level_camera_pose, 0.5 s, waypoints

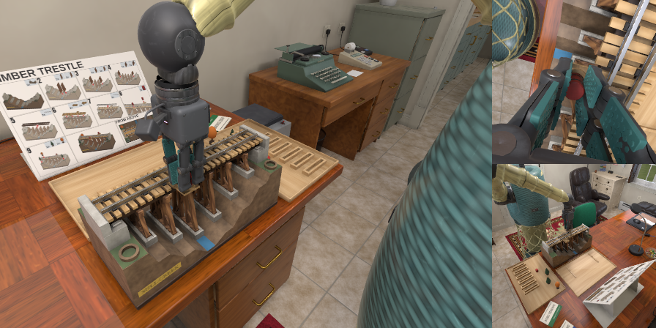R -95 315 402, 0 100 0, -72 0 70, 16. Base. Camera 525, 3 58 81, 100 -4 0
R476579350500600500428500570016 B500500500

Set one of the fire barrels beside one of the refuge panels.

R476579351500600500428500570031
